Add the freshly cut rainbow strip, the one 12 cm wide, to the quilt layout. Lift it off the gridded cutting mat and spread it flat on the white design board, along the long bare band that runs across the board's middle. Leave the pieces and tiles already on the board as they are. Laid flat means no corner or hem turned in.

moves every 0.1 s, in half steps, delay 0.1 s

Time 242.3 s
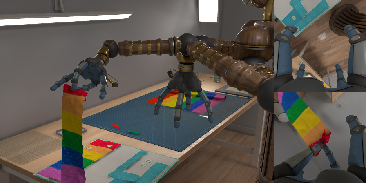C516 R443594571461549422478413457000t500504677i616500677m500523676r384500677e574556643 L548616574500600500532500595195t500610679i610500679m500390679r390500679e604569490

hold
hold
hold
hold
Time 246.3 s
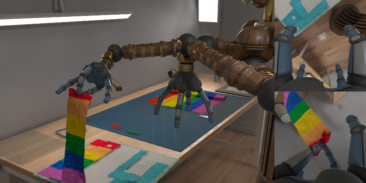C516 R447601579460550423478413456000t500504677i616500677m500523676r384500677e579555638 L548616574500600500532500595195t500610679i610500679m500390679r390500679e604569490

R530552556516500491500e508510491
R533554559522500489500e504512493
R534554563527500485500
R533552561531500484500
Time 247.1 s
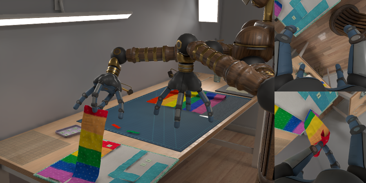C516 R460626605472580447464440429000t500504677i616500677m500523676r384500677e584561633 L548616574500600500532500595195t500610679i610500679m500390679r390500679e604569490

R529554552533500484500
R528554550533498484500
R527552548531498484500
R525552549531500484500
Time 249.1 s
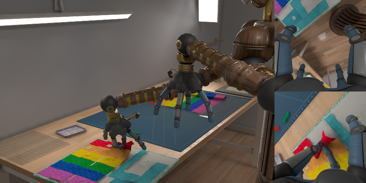C516 R487685658524587544458550425000t500504677i616500677m500523676r384500677e569601654 L548616574500600500532500595195t500610679i610500679m500390679r390500679e604569490

R507524504
R504522501497502503500
R505516503492502507500
R507510502485500511500
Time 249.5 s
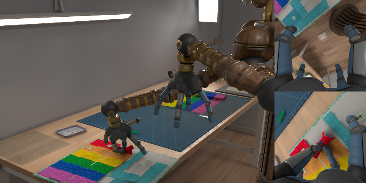C516 R487691658523588542456548424000t500504677i616500677m500523676r384500677e568604656 L548616574500600500532500595195t500610679i610500679m500390679r390500679e604569490

R509504503481498512500
R508502506479498515500
R507502510478500515500
R508502512478500515500e531502465
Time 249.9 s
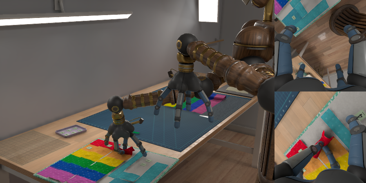C516 R488693658514595528453532418000t500504677i616500677m500523676r384500677e579604643 L548616573500600500532500595195t500610679i610500679m500390679r390500679e604569490

R507504510477500513500
R507504510479500513500
R507502508477500513500
R507502508477498513500
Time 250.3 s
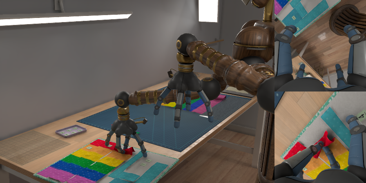C516 R488694660504599511451511414000t500504677i616500677m500523676r384500677e586604635 L548616574500600500532500595195t500610679i610500679m500390679r390500679e604569490

R504500507485500511500
hold
R504498501
hold
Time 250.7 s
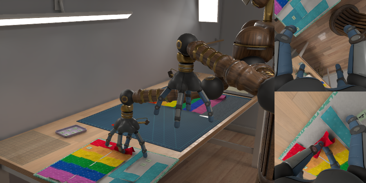C516 R488695661498600501450500413000t500504677i616500677m500523676r384500677e588602633 L548616574500600500532500595195t500610679i610500679m500390679r390500679e604569490

hold
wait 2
R500500500
hold
hold
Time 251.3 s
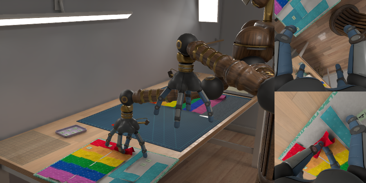C516 R488695660498600502450500413000t500504677i616500677m500523676r384500677e588602633 L548616574500600500532500595195t500610679i610500679m500390679r390500679e604569490

hold
Rt500501499i503500499m500493496r496500499
R504500501t500483504i514500493m500502499r486500493
Rt500467504i522500487m500511502r478500487
R504500505t500462502m500515503r480500487
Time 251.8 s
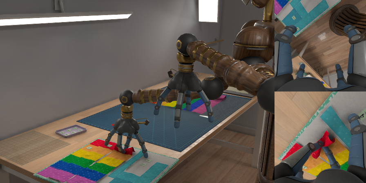C516 R488695660498600502450500413005t500498678i625500673m500523675r375500673e588602633 L548616574500600500532500595195t500610679i610500679m500390679r390500679e604569490

R505502509t500469501i516500488r484500488
R507502508t500476498i511500491r490500492
R507502508t500483499
R507502508t500491499m499501501
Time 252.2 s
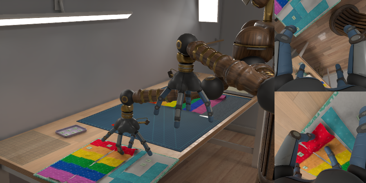C516 R489695661498600502450500413057t500459677i644500659m500536678r355500658e589602633 L548616574500600500532500595195t500610679i610500679m500390679r390500679e604569490

R509500510t500503500i501500500m500497499r501500500
R509502510t500511499i496500504m500491497r504500503
R507502510t500514498i493500506m500486495r507500506
R505500509t500510498i492500506m500489496r508500506
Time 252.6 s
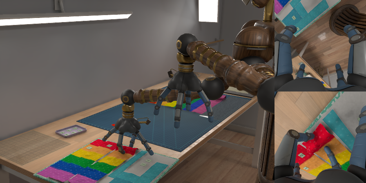C516 R490695663498600501450500413050t500462677i644500659m500532676r357500660e589602632 L548616574500600500532500595195t500610679i610500679m500390679r390500679e604569490

R504498505t500506499i492500506r508500506
Rt500495504i507500495m500512505r493500494
Rt500494504
Rt500494503
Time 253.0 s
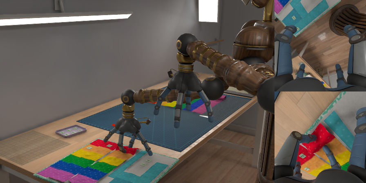C516 R490695664498600502450500413043t500468677i641500662m500530677r359500662e589602632 L548616574500600500532500595195t500610679i610500679m500390679r390500679e604569490

R503500503t500495502
Rm500504501
Rt500496501
R502500501t500494501m500506501
R502488501t500487501m500513501
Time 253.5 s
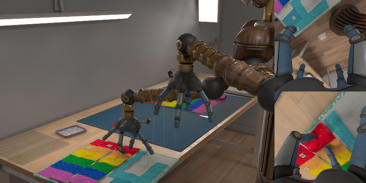C516 R490695664498600502450501413053t500463679i646500658m500536678r354500657e589602632 L548616574500600500532500595195t500610679i610500679m500390679r390500679e604569490

R502474501t500482501m500519501
R502458501t500490500m500512500
R504446501t500498499m500504500
R504434501t500503499m500498499
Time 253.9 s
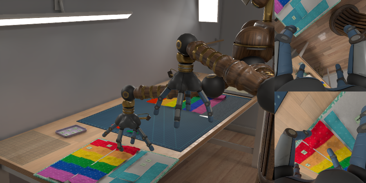C516 R490688664498600502450500413085t500447679i646500658m500552679r354500657e589599631 L548616574500600500532500595195t500610679i610500679m500390679r390500679e604569490

R502424501m500498500e496470495
R502418501
R502420501
R502426501
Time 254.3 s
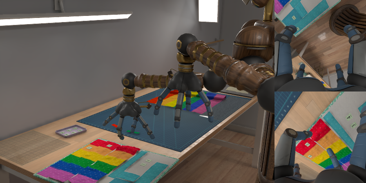C516 R490671664498600501450500413081t500450679i646500658m500550679r354500657e590592629 L548616574500600500532500595195t500610679i610500679m500390679r390500679e604569490

R502438501
R502452501
R503464503
R502480501
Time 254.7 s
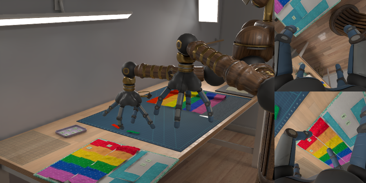C516 R490659664498600502450500413080t500450679i646500658m500550679r354500657e590584627 L548616574500600500532500595195t500610679i610500679m500390679r390500679e604569490

hold
R502498501
hold
hold
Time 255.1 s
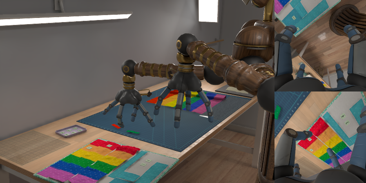C516 R490658664498600502450500413080t500450679i646500658m500550679r354500657e590583627 L548616574500600500532500595195t500610679i610500679m500390679r390500679e604569490

hold
hold
hold
hold
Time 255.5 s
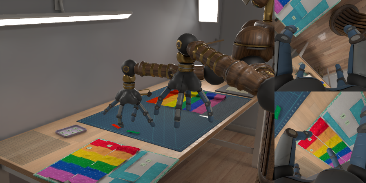C516 R490658664498600502450500413080t500450679i646500658m500550679r354500657e590583627 L548616574500600500532500595195t500610679i610500679m500390679r390500679e604569490

hold
hold
hold
hold
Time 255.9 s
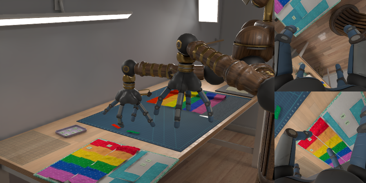C516 R490658664498600502450500413080t500450679i646500658m500550679r354500657e590583627 L548616574500600500532500595195t500610679i610500679m500390679r390500679e604569490

done
